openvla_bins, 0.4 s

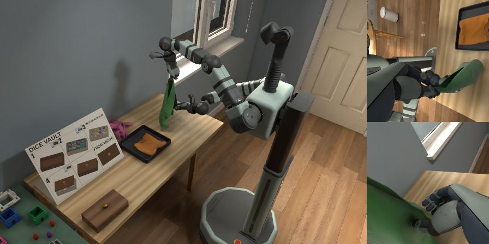R -48 -91 1782, -97 11 23, 19 -28 94, 28, tips 13 19 104, 18 59 105, 3 59 105, -10 59 102. L -61 -241 1626, -1 37 93, -42 -84 33, 0, tips 13 -39 105, 22 -43 106, 2 -39 105, -8 -36 47. Base. Camera 1194, 8 -78 -62

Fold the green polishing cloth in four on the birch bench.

128 128 128 128 128 128 48 128 132 128 128 124 128 128 123 128 128 124 128 128 128 128 128 128 128 0 128 128 128 128 128 128 128 128 128 128 128 128 128 128 128
